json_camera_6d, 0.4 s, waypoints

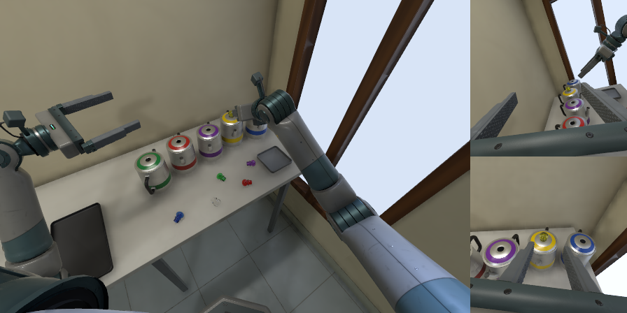R 31 -166 737, -27 -19 95, 95 -22 23, 58. L -316 -128 556, 67 -50 55, 71 64 -28, 128. Camera 663, 0 -67 -74
{"right": {"position": [0.031, -0.166, 0.737], "rotation": [-0.167, -0.957, -0.236, 0.948, -0.221, 0.227], "gripper": 0.058}, "left": {"position": [-0.316, -0.128, 0.556], "rotation": [0.210, -0.582, -0.786, 0.713, 0.641, -0.284], "gripper": 0.128}}

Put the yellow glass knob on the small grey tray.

{"right": {"position": [0.011, -0.174, 0.753], "rotation": [-0.174, -0.962, -0.211, 0.957, -0.216, 0.195], "gripper": 0.058}, "left": {"position": [-0.316, -0.129, 0.556], "rotation": [0.211, -0.580, -0.787, 0.712, 0.642, -0.283], "gripper": 0.128}}
